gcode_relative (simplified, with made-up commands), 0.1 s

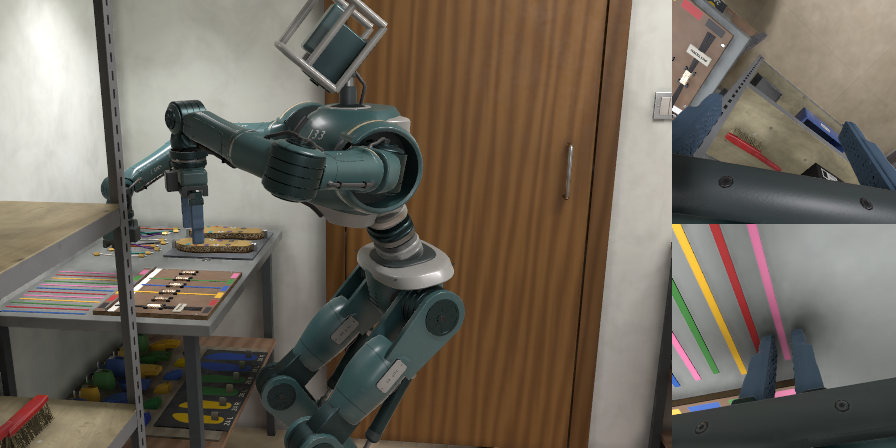R 512 -317 12, 0 0 -100, -46 -89 0, 15. L 401 162 231, 0 0 -100, 0 100 0, 110. Base. Camera 582 1465 582, -33 -91 -26, -94 34 0

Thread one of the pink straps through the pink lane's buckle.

T1 G91 G1 X0.0 Y0.0 Z0.0 A0.0 B0.0 C0.0 S8.6
